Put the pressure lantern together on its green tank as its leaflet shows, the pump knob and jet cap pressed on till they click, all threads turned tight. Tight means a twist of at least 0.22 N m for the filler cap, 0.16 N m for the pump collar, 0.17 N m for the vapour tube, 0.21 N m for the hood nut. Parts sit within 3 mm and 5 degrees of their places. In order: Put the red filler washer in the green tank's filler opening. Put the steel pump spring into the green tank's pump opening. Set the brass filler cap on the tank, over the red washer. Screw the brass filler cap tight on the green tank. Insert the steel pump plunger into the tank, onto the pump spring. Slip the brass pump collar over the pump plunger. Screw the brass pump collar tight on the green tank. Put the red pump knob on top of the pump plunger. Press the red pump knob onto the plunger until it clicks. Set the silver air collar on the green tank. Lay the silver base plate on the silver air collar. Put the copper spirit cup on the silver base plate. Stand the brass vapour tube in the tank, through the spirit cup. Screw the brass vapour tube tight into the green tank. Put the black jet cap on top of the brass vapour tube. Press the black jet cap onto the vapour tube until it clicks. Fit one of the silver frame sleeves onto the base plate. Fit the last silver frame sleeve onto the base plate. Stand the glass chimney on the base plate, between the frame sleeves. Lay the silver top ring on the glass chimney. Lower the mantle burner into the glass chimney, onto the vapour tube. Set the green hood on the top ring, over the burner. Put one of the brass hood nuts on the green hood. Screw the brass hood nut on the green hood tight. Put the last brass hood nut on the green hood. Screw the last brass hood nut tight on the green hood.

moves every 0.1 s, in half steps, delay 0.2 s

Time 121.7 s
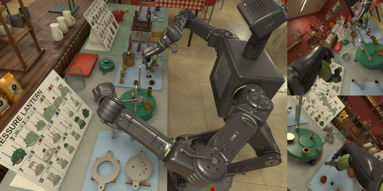C545 R510659464493600500401493485000t515535624i517551625m506545563r490542556l478542551e564621538 L471639381488593536529538412028t516483607i516424608m506456574r490460566l479461559e544621307

R507466435502492500500t503512497i500497498r499501499
R503472440500494500500
R502482450500494500500
R501496462500494500500
R502510474
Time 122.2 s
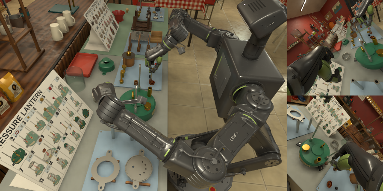C545 R514649444494600500403494477000t516535625i517551625m506545563r490543556l478542551e551615525 L471639381488593536529538412028t516483607i516424608m506456574r490460566l479461559e544621307

R501518484498498500500e491504489
R501518492
R502516498
R504512502
R502504502
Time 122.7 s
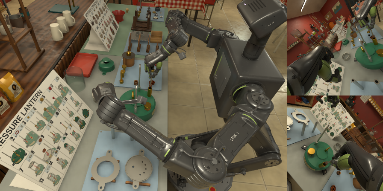C545 R514652437494600500404494474000t516536625i517551625m506545563r490543556l478542551e546615520 L471639381488593536529538412028t516483607i516424608m506456574r490460566l479461559e544621307

hold
hold
hold
hold
hold
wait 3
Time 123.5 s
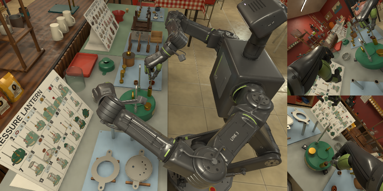C545 R514654437494600500404494474000t516536625i517551625m506545563r490543556l478542551e546616520 L471639381488593536529538412028t516483607i516424608m506456574r490460566l479461559e544621307

R502498504
hold
hold
Rt501512496
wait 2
R500498502500500498500
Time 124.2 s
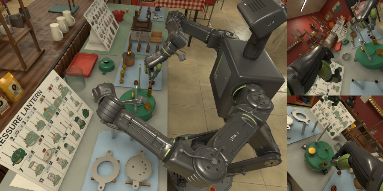C545 R514654437494600500404494474000t516536625i517551625m506545563r490543556l478542551e546617520 L471639381488593536529538412028t516483607i516424608m506456574r490460566l479461559e544621307

R498498504500500496500
R500502504
R502504502
R502504502
R502504502
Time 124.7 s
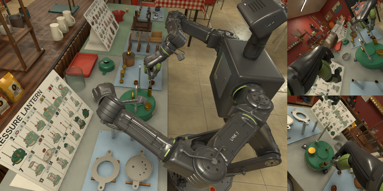C545 R513654437496600500404496474000t516536625i517552626m506545563r490543556l478542551e546617520 L471639381488593536529538412028t516483607i516424608m506456574r490460566l479461559e544621307

R502504502
R502502500
R502502500
R502504502
R502504502
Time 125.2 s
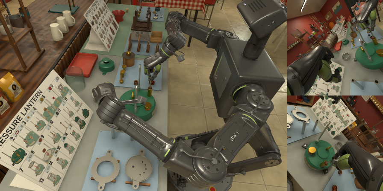C545 R513656438496600500404496474000t516536625i517552626m506545563r490543556l478542551e546618520 L471639381488593536529538412028t516483607i516424608m506456574r490460566l479461559e544621307

R502504502
R502506502
R502508502
R502508502
R502508502
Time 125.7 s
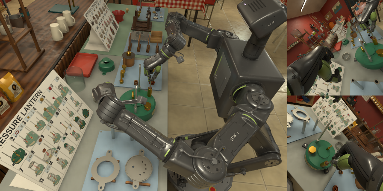C545 R513657437496600500404496474000t516536625i517552626m506545563r490543556l478542551e546619520 L471639381488593536529538412028t516483607i516424608m506456574r490460566l479461559e544621307

R502510502
R502510500
R502508500
R502508502
R504510502
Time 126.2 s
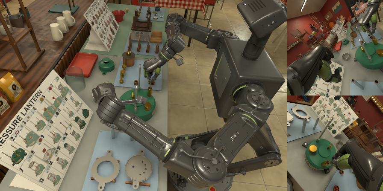C545 R513660438496600500403496474000t516536625i517552626m506545563r490543556l478542551e546621521 L471639381488593536529538412028t516483607i516424608m506456574r490460566l479461559e544621307

R504510502
R502508502
R502508502
R502506502
R502504500
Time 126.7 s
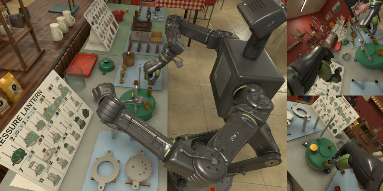C545 R513663437496600500404496474000t516536625i517552626m506545563r490543556l478542551e546622521 L471639381488593536529538412028t516483607i516424608m506456574r490460566l479461559e544621307

R502502500
R502502502
R502502502
R502502502
R502504502
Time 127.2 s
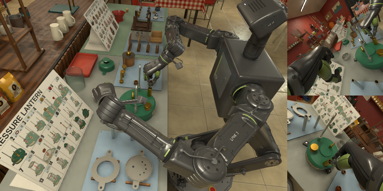C545 R513665437496600500404496474000t516536625i517552626m506545563r490543556l478542551e546624521 L471639381488593536529538412028t516483607i516424608m506456574r490460566l479461559e544621307

R502498502
hold
hold
hold
hold
